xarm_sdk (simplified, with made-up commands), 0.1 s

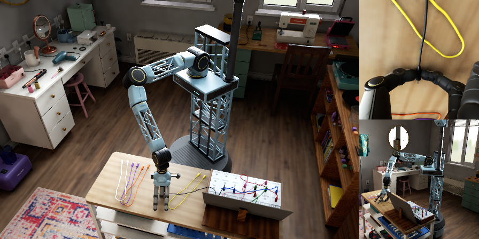R 657 440 6, 9 11 -99, 63 76 14, 9, tips 0 -18 158, 30 125 157, 0 14 160, -30 125 156. Base. Camera 1189 1318 1410, -46 -62 -63, -80 60 0
arm.set_servo_cartesian([656.7, 439.6, 6.0, 171.9, 0.0, 140.4])
arm.set_gripper_position(48)
arm.move_thumb(0.0, -18.0, 157.6)
arm.move_index(30.3, 124.8, 156.9)
arm.move_middle(0.0, 13.9, 159.8)
arm.move_ring(-30.3, 124.6, 156.4)
base.move(0.0, 0.0, 0.0)

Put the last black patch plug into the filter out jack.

arm.set_servo_cartesian([656.9, 439.7, 5.4, 171.8, 0.0, 140.4])
arm.set_gripper_position(15)
arm.move_thumb(0.0, -14.5, 157.6)
arm.move_index(30.3, 124.8, 157.1)
arm.move_middle(0.0, 12.0, 159.8)
arm.move_ring(-30.3, 124.5, 156.6)
